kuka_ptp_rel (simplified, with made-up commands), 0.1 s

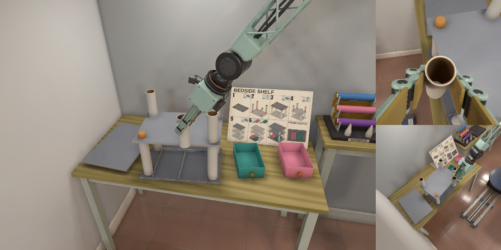R joints 18 45 97 2 3 -2, 990 -317 338, 54 -18 -82, -31 -95 0, 43. Torso joints 219. Base. Camera 755 493 876, 22 -82 -54, -97 -23 -5

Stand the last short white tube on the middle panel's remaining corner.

PTP_REL {A1 -0.07, A2 0.92, A3 -3.63, A4 -0.54, A5 2.71, A6 0.60}
GRIP(41.9)
